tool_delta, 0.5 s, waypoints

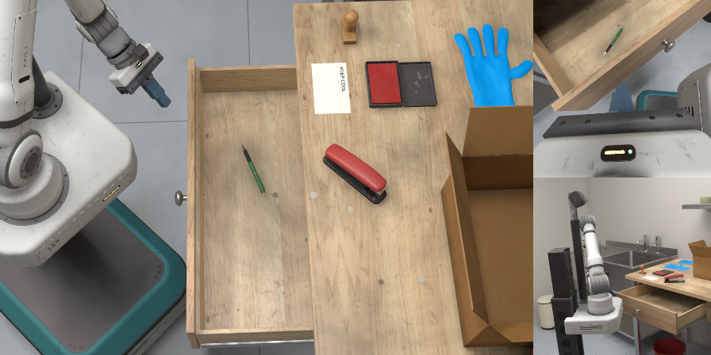R -219 1428 856, 54 75 -38, -55 -2 -83, 0. Camera 1566, 0 90 43, 100 0 0

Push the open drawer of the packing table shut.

R448462557510503494500
